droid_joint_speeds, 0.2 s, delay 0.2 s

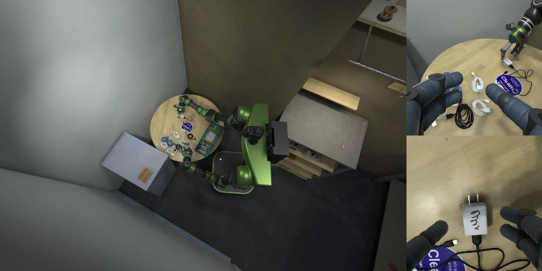R joints 35 40 47 40 -93 74, 624 -512 59, 8 -3 -100, -36 -93 0, 60, tips 0 -39 145, 12 38 147, -12 37 147. L joints -16 10 108 69 -91 46, 549 -101 274, 53 -73 -43, -81 -59 0, 26, tips 0 22 146, 12 -21 146, -12 -21 147. Torso joints 382. Base. Camera 333 453 1984, 2 -36 -93, -100 -7 1

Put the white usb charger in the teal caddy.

[0.00, 0.05, -0.19, 0.00, 0.10, -0.09, 0.52, 0.000, 0.000, 0.000, 0.000, 0.000, 0.000, 0.000, 0.000, 0.000, 0.00, 0.00, 0.00, 0.00, 0.00, 0.00, 0.79, 0.000, 0.000, 0.000, 0.000, 0.000, 0.000, 0.000, 0.000, 0.000, 0.000, 0.000, 0.000, 0.00]
